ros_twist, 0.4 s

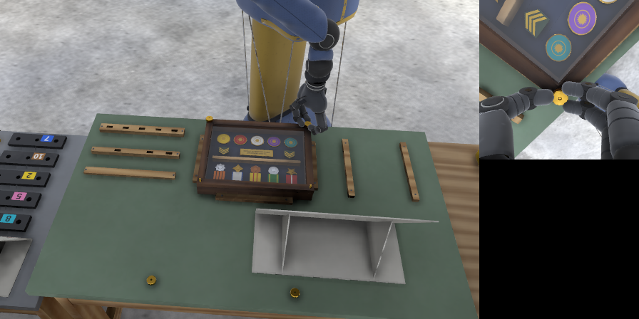R 527 -451 58, 0 1 -100, -100 5 1, 12, tips 0 -19 157, 15 13 159, -15 16 159. Base. Camera 1185 -1227 1094, -50 38 -78, 59 81 1

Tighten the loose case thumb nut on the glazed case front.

twist: {linear: {x: -0.002, y: -0.002, z: -0.001}, angular: {x: -0.01, y: 0.01, z: -1.30}}
gripper: {position: 0.000}
thumb: {thumb_x: 0.000, thumb_y: 0.003, thumb_z: -0.003}
index: {index_x: 0.000, index_y: 0.000, index_z: 0.000}
middle: {middle_x: 0.000, middle_y: -0.002, middle_z: -0.003}
cmd_vel: {linear: {x: 0.000, y: 0.000}, angular: {z: 0.000}}
